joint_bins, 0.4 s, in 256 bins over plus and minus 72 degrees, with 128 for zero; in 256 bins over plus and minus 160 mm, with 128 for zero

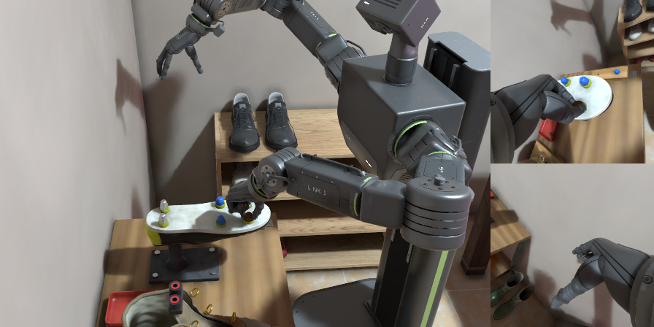R joints 147 69 -123 111 91 -73 41, 493 -316 308, 0 0 -100, 100 0 0, 81, tips 13 -10 103, 18 89 104, 3 90 105, -11 90 102, -24 88 86. L joints 126 55 -123 125 100 -41 7, 441 122 175, 0 2 -100, -54 84 2, 1, tips 25 -31 103, 13 -51 105, 6 -37 57, -8 -34 52, -18 -33 46. Torso joints 650. Base. Camera 692 971 963, -22 -77 -59, -96 28 0

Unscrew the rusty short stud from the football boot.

128 128 128 128 128 128 128 255 128 128 128 128 128 128 128 128 128 128 128 128 128 128 128 127 123 133 137 98 107 193 0 128 128 128 128 128 128 128 128 128 128 128 128 128 128 128 128 128 128 128
